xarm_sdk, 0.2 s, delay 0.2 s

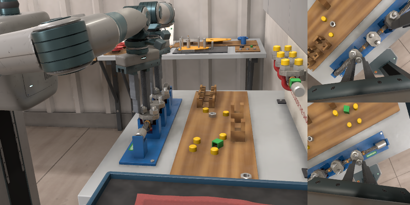R 502 -66 95, 0 0 -100, -53 -85 0, 26. L 492 123 94, 1 0 -100, -53 -85 -1, 27. Camera 818 -1006 447, -27 91 -33, 96 26 -6
right.set_servo_cartesian([502.5, -66.2, 95.0, 180.0, 0.1, -32.2])
right.set_gripper_position(174)
left.set_servo_cartesian([491.9, 123.2, 93.9, -179.6, -0.2, -32.0])
left.set_gripper_position(176)

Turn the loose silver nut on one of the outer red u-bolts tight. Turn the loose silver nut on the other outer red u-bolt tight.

right.set_servo_cartesian([502.6, -67.6, 93.9, 180.0, 0.2, -21.2])
right.set_gripper_position(273)
left.set_servo_cartesian([491.2, 122.6, 93.9, -180.2, -0.1, -21.3])
left.set_gripper_position(276)
